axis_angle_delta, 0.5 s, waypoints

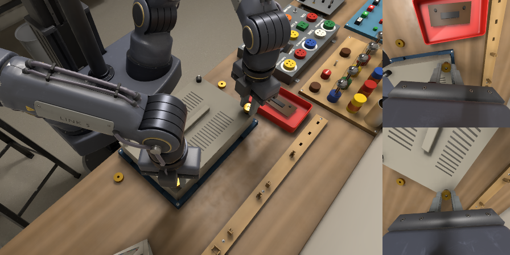R 472 -139 81, 0 0 -100, 81 59 0, 22. L 474 131 82, 0 0 -100, 97 -24 0, 23. Base. Camera 664 -270 639, -39 39 -84, 74 67 -3

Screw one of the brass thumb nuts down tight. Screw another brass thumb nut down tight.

right position: 0.0 -0.1 0.0; rotation: 0.00 0.00 -1.00 68.2; gripper: 1.7
left position: 0.0 0.0 -0.1; rotation: 0.00 0.00 -1.00 67.9; gripper: 1.7
base: 0.0 0.0 0.0
